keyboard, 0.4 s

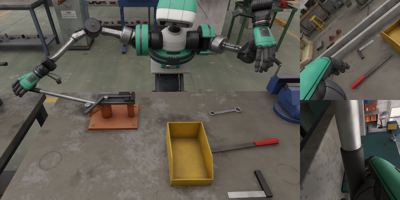R -714 651 850, -72 69 4, -20 -15 -97, 29, tips 13 21 125, 21 65 125, 4 65 125, -12 65 122, -28 67 109. L 424 380 710, 0 100 -1, -2 1 100, 96, tips 15 12 123, 21 -106 124, 4 -106 125, -13 -107 122, -28 -104 102. Camera 707, 0 64 77, 100 0 0

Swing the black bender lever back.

R> x15
